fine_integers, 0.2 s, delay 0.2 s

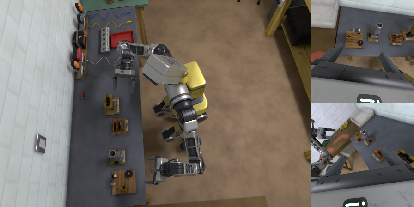R 350 -35 292, 40 79 -47, 77 -56 -29, 110. L 347 435 236, 69 -27 -67, -39 -92 -3, 110. Base. Camera 254 629 1505, -4 -39 -92, -95 30 -9
34952,-3474,29179,-20667,-8383,-10150,11000,34747,43455,23553,26927,-5731,12065,11000,0,0,0

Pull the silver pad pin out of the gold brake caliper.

34959,-3414,29182,-20671,-8388,-10147,11000,34680,43473,23556,26918,-5725,12089,11000,-2,-1,-1336
